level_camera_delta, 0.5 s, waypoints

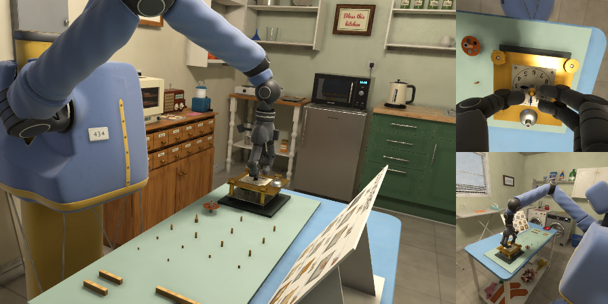R 128 372 1108, 0 100 -1, 41 1 91, 22, tips 0 -23 159, 15 21 160, -15 21 160. Base. Camera 472, 2 26 96, 100 -8 0

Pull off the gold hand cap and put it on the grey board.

R500499500500500500486t500508500i500492500m500492500 B500500500
